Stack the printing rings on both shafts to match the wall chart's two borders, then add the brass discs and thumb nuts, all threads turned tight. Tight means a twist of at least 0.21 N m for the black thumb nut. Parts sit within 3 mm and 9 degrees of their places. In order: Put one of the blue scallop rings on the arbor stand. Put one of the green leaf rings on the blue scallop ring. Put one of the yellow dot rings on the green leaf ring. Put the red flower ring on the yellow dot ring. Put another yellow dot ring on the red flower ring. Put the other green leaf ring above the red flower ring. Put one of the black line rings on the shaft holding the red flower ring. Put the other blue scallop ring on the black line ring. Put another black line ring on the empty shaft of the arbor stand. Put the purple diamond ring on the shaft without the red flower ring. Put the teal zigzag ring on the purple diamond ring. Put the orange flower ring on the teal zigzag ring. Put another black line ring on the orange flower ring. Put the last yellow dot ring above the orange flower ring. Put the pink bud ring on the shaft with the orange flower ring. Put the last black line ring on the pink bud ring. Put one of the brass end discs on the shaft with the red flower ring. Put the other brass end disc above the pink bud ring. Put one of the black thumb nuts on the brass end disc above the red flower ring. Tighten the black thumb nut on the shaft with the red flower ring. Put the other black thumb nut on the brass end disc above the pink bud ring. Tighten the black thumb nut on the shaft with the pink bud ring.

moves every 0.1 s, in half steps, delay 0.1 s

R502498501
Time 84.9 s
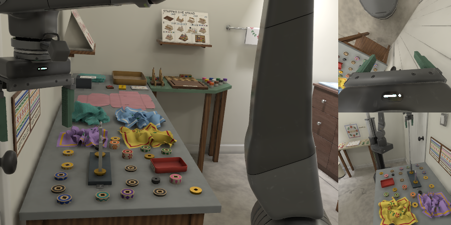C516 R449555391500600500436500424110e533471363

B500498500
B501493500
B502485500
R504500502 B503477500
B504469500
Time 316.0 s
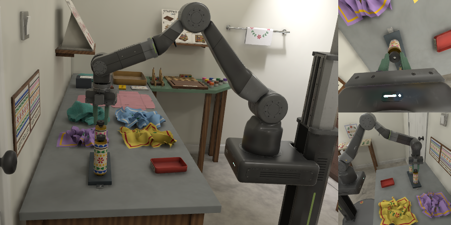C516 R443608561500600500599500486029e522502555

R499498498500616500500
R499498498498616501500
R499498498501618502500
R497498499501618502500
R498498501501618502500
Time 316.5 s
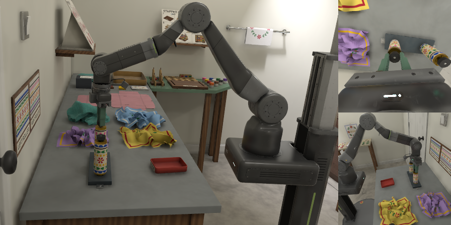C516 R443608561501600500531500405029e522502555

R498498501501618502500
R498498501501618502500
R498498501501616502500
R498498501501616502500
R498498501501618502500
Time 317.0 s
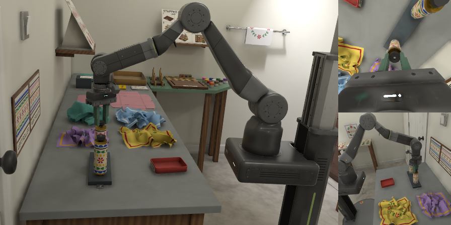C516 R443609561501600500429500430029e522502555

R498498501501618502500
R499498503501618502500
R499498503503618501500
R501498502502618499500
R501498502500618500500
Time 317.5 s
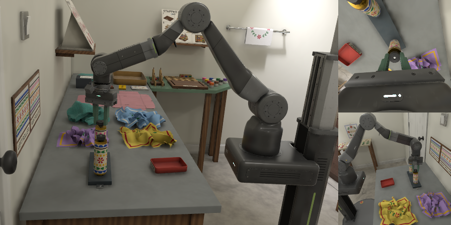C516 R442609561500600500406500533029e522502555

R501498502501616502500
R501498502501608502500
R501498502500568500500
R501498502500524500500
hold
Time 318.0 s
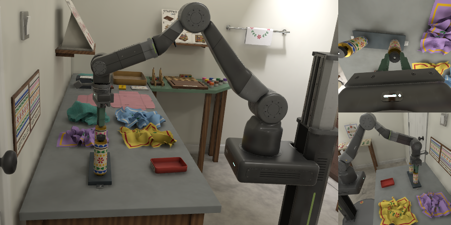C516 R442609561500600500463500593029e522502555

hold
R501498502501500502513
hold
hold
R502498499
R504498499500472500500
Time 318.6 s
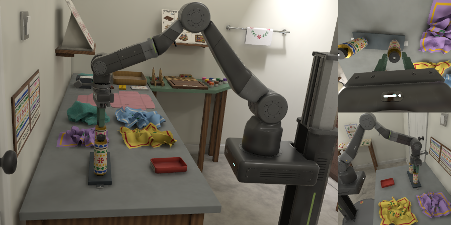C516 R442609561500600500464500593042e522502555

R502498499500426500500
R503498501500394500500
R503498501500384500500
R502498499500384500500
R502498499500384500500
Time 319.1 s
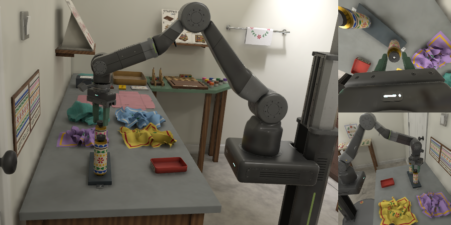C516 R442608561500600500412500548042e522502555

R502500499500384500500
R503500501500384500500
R503498501500384500500
R502498499500384500500
R502498499500382500500
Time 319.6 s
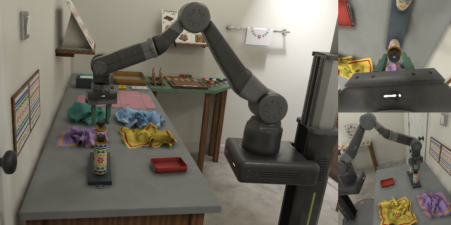C516 R442608561500600500417500443042e522502555

R502498499500382500500
R503498501500384500500
R502498499500384500500
R502498499500384500500
R502500499500384500500
